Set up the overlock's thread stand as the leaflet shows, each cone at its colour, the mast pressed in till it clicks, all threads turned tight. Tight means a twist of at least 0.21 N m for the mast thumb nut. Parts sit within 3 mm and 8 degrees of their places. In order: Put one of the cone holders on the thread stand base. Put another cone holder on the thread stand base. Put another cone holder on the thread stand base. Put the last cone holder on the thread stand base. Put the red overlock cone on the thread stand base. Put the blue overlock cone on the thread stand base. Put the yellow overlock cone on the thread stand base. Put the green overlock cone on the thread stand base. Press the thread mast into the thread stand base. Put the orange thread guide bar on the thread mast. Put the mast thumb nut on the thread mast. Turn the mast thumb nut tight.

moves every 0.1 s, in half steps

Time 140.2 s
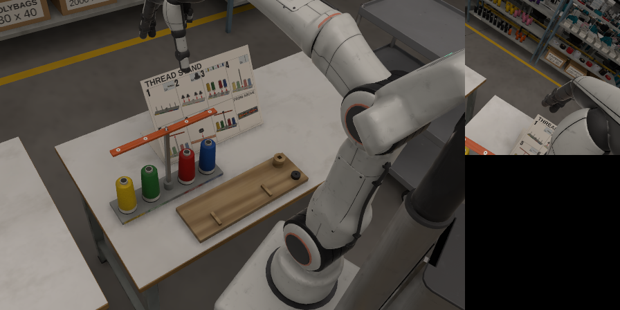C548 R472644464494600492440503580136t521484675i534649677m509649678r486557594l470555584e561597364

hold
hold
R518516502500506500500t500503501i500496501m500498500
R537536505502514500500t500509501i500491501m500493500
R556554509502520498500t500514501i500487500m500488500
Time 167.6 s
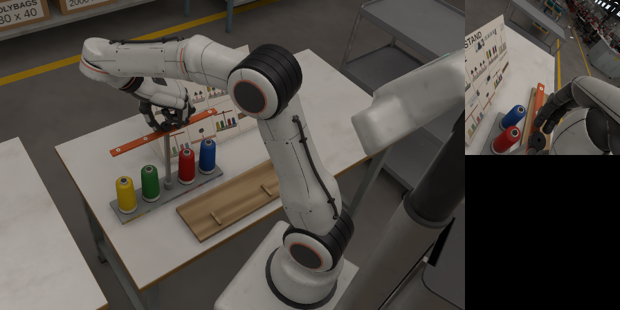C548 R470705464505600501588495547036t521538677i533595678m509595678r486558593l470556584e521609392

R501496496502412502500r500499501
R501498496502412502500
R501498496502412502500
R501496496503412504500
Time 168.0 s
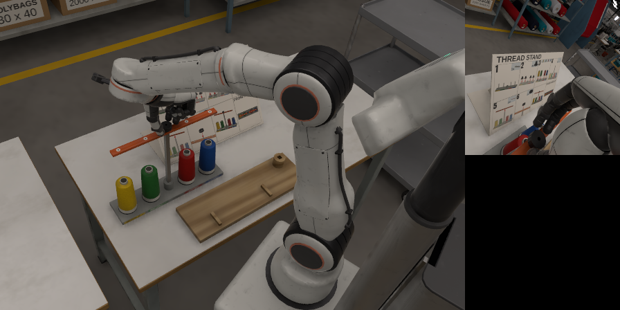C548 R470705464503600504539495592036t521538677i533595678m509595678r486557594l470556584e538601380

R502496498501414504500
R503496496501438504500
hold
R500496498503496504500
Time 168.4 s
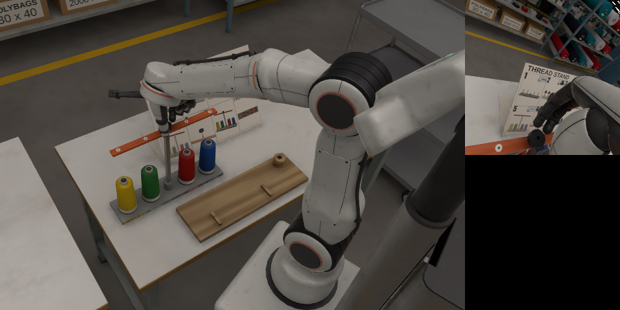C548 R470704464501600504504496600036t521538677i533595678m509595678r486557594l470556584e550598374

R500500500
hold
Rt500501500i500498500m500499500
R502498500500502500500t500505500i500494500m500495500
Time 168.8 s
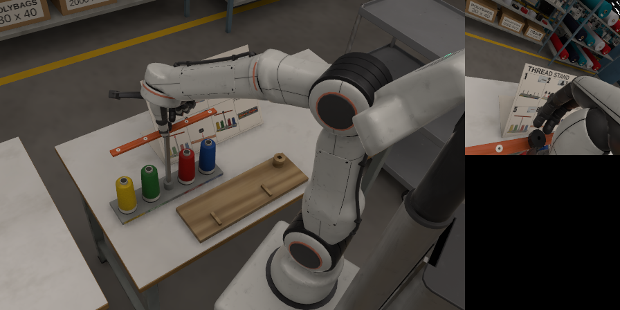C548 R470705464500600505504495600034t522539677i533594678m509594678r486557594l470556584e550598373

R502500500500504500500
R500500500500504500500t500505500i500494500m500495500
R500500500500506500500t500504500i500494500m500495500
R502498500500506500500t500499500i500499500m500495500
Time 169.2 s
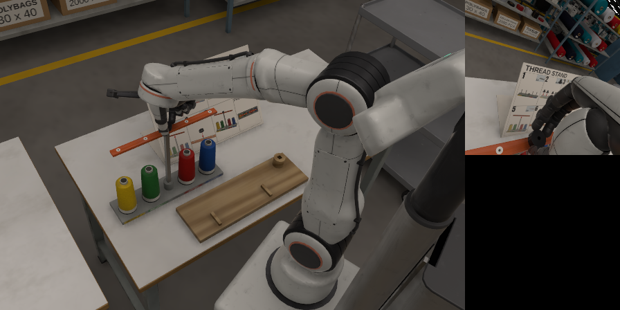C548 R470705464500600505508495600024t521543677i534588679m509588678r486557594l470556584e549598374

R502500500500506500500t500502499i500497499m500499500
R502500500500506500500t501510497i499495498m500498498r500501498l500500498
R502500500500506500500t501515497i499493498m499496498r500500496l500500496
R502500500500530500500i499493498m499495498r500500496l501500496
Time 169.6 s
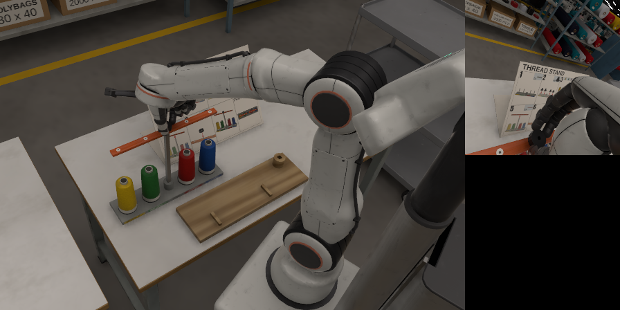C548 R470705464501600505512495599022t521544676i534587678m509587678r486557592l470556582e548598374

R502498502498564500500t502513497r500500496l501501496
R500500502498582498500t502515496i498491498m500494498r500500496l501501496
R500500502499588496500t502517495i498491497m500494497r500500496
R503500504499588496500i498491497m500494497r499501496l500501497
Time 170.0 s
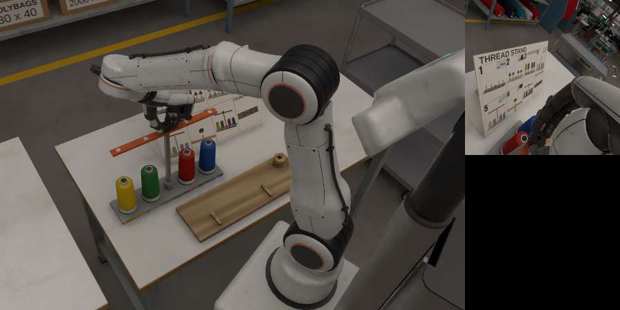C548 R470705464502600504563495577021t521544677i534587678m509586677r486557586l470557577e533602383

R503500504498588498500r499501496l500501497
R504498503498586498500t503518495r500501496l500501497
R504498503498586498500r500501497l500501497
R504498503498588498500
